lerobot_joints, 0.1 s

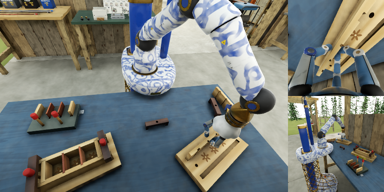R joints -18 45 9 87 -10 53 7, 532 205 72, -4 -5 -100, 91 41 -6, 14, tips 0 -20 147, 9 9 144, -7 9 144. Torso joints 592. Base. Camera 721 -135 570, -68 15 -72, 17 99 4
{"j1.pos": -18.0, "j2.pos": 44.6, "j3.pos": 9.2, "j4.pos": 86.8, "j5.pos": -9.9, "j6.pos": 52.9, "j7.pos": 6.8, "grip.pos": 10, "thumb_x.pos": 0.0, "thumb_y.pos": -20.4, "thumb_z.pos": 147.1, "index_x.pos": 8.7, "index_y.pos": 9.1, "index_z.pos": 143.8, "middle_x.pos": -7.4, "middle_y.pos": 9.1, "middle_z.pos": 144.0, "t1.pos": 592.1, "forward.pos": 0.0, "left.pos": 0.0, "turn_left.pos": 0.0}

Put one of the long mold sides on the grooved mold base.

{"j1.pos": -18.0, "j2.pos": 44.6, "j3.pos": 9.2, "j4.pos": 86.8, "j5.pos": -9.9, "j6.pos": 52.8, "j7.pos": 6.8, "grip.pos": 19, "thumb_x.pos": 0.0, "thumb_y.pos": -23.4, "thumb_z.pos": 147.1, "index_x.pos": 17.7, "index_y.pos": 11.1, "index_z.pos": 145.8, "middle_x.pos": -18.4, "middle_y.pos": 12.1, "middle_z.pos": 146.0, "t1.pos": 592.0, "forward.pos": 0.1, "left.pos": -0.1, "turn_left.pos": 0.0}
